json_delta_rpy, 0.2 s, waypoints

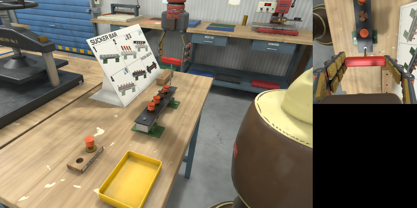R 479 -199 188, 0 0 -100, 98 -18 0, 89. Camera 368 554 445, 19 -83 -53, -97 -24 2

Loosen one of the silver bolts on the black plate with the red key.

{"arm": {"position": {"x": -0.1, "y": 1.0, "z": -0.7}, "rotation": {"roll": 0.3, "pitch": 0.5, "yaw": -31.5}, "grip": 0.58}}
